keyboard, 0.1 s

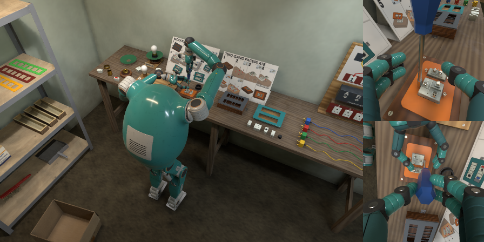R 51 1130 1547, 0 100 2, 25 -2 97, 15, tips 0 -16 145, 12 17 146, -12 16 146. L 45 1257 1549, 94 33 -11, -12 1 -99, 50, tips 0 34 145, 12 -33 147, -12 -34 147. Base. Camera 2171, 0 73 68, 100 0 0

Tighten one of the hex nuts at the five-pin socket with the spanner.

R> d1 q11 x14
